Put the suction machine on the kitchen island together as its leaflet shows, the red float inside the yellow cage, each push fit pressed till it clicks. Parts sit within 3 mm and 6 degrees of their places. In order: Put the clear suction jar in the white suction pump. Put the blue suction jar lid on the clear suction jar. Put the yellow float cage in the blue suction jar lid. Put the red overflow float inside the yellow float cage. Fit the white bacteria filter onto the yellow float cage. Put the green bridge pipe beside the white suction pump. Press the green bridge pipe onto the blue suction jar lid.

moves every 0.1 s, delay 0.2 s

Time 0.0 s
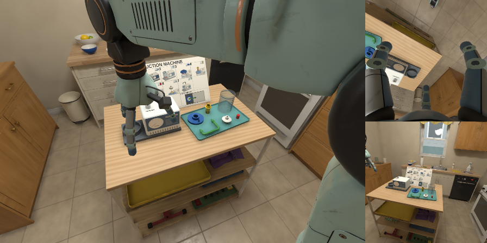C542 R475572327500600500407500464142t500418647i571541647m429541647e538511268

hold
R500496500
R500488500e500490500
R500480501e500479499
R499476502501500500500e500473499
R499479502e500474499
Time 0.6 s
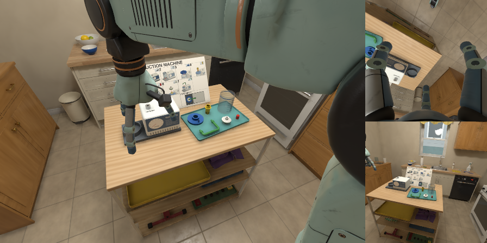C542 R475571328500600500407500464142t500418647i571541647m429541647e537512268

R500484500e499475500
R501493499499500500500e499483500
R500501499
hold
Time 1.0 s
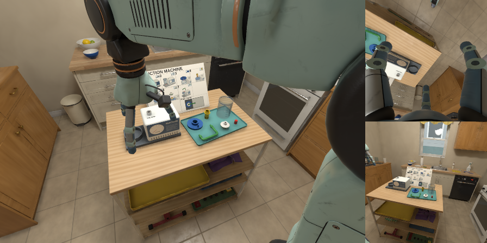C542 R474572328500600501407500464142t500418647i571541647m429541647e537511268

hold
hold
hold
B504498502
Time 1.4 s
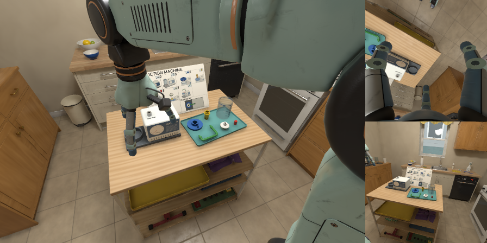C542 R475574328500600500407500464142t500418647i571541647m429541647e537510269

B514492508
B526484515
B538477521
B546473525
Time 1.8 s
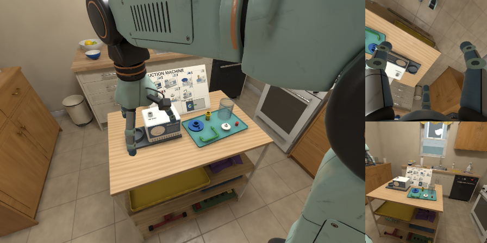C542 R475573328500600501407500464142t500418647i571541647m429541647e537509268

B550471527
B547472526
B542475524
B532481518
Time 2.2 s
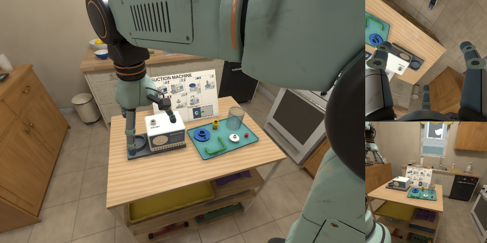C543 R474574328500600500407500464142t500418647i571541647m429541647e537510268

B520488512
hold
hold
hold
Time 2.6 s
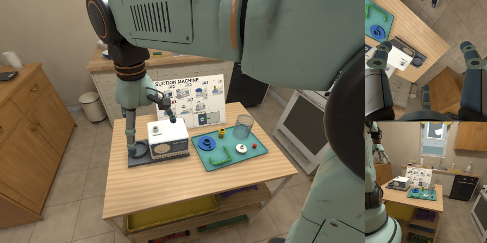C543 R475574328500600500407500464142t500418647i571541647m429541647e537510266

hold
hold
hold
hold
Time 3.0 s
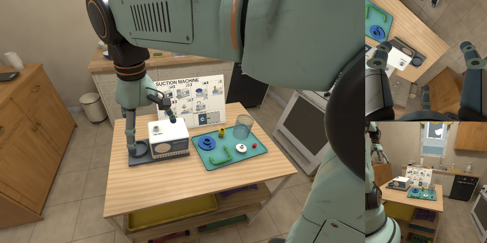C542 R475574328500600500407500464142t500418647i571541647m429541647e537510268

R501500500t500501500i499500500m501500500
R507503505500501500500t500512500i490494500m510494500
R515507512500503500500
R525512519500505500500t500511499i491495499m509495499
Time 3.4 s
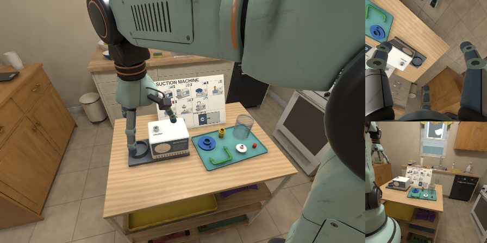C542 R475574329500600500407500464142t500419647i570541647m430541647e537510268

R532515524500506500500t500507499i497499499m503499499
R537517528500507500500t500505500i496498500m504498500
R538518529501508500500t500497501i495497501m505497501
R538519529501508499500t500509502i479487501m521487501
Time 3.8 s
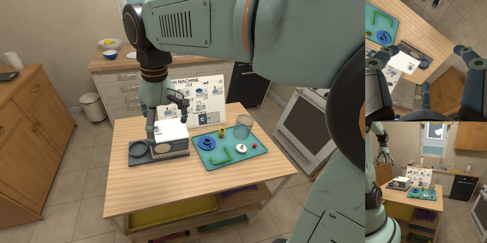C542 R487580337500600500404499471120t500433646i559535646m441535646e539509269

R539519530500509499500t500501500i499499500m501499500
R539519530500509499500t500510500i489494500m511494500
R539519530501510499500t500497499i509505499m491505499
R539519529501510499500
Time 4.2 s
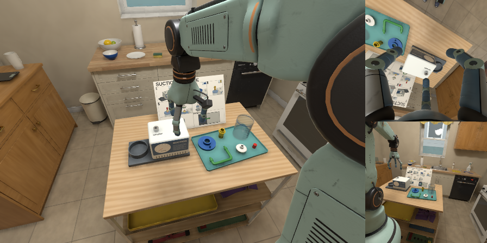C542 R504588350499600499401499484101t500438648i549528648m451528648e539510272

R539519529501510500500
R539519530501510499500
R539520530501510499500
R538520530500510499500
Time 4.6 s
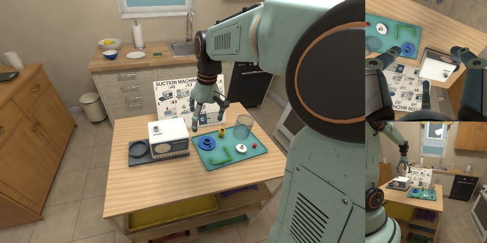C542 R521596363499600500400499499112t500435647i555532647m445532647e540512280

R538520529500510499500
R538520529501510500500
R539520529501511500500
R538520529501510499500
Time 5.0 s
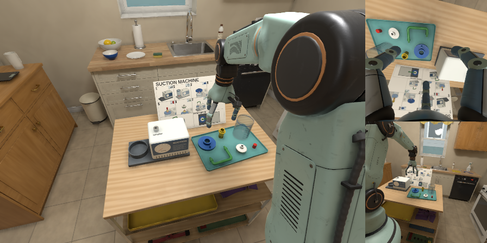C542 R537605376500600499401500514113t500435647i556532647m444532647e542517292

R538521530501510499500
R538522529501510499500
R538522529500510499500
R537522529500509500500
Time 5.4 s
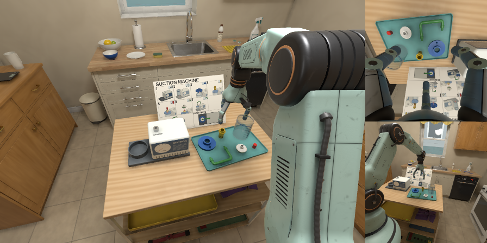C542 R552613388500600500404500527113t500435647i556532647m444532647e548524305

R537523528501509500500
R537525528501509499500
R536526528501508499500
R532527525501507500500
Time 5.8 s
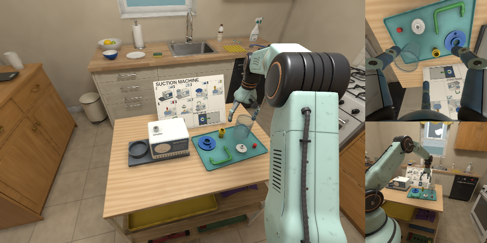C542 R571624402500600499410500543113t500435647i556532647m444532647e555535319

R527527522501506500500
R518524515501504499500
R509519507501502499500
R503510502
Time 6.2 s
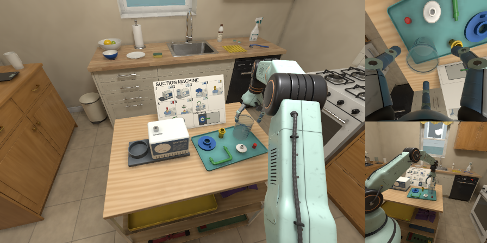C542 R584635412500600499414500551113t500435647i556532647m444532647e563551330

hold
R499500500500501500500
hold
R500500501500500500500
